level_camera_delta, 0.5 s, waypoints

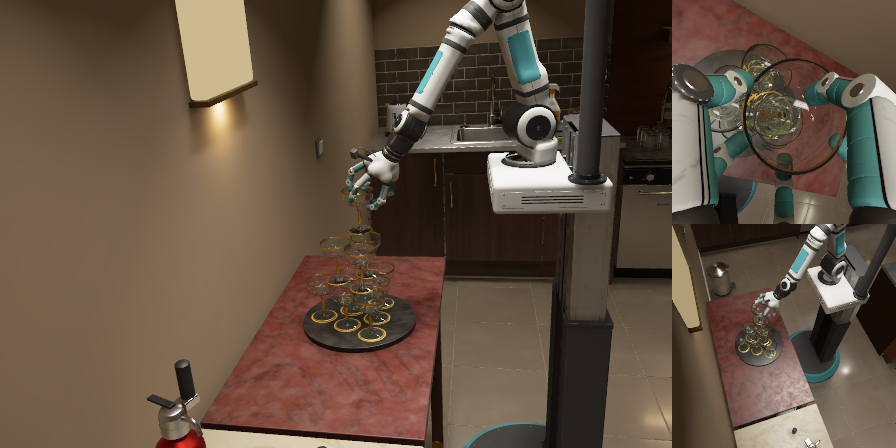R 34 544 1678, -54 81 24, 60 17 78, 84, tips 0 -54 147, 39 -13 146, 32 44 147, -25 34 145, -40 -13 146. Camera 954, -3 35 94, 100 8 0

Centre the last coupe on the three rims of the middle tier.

R492505485499500500479t500515498i492502497m491481496r505493498l508502498
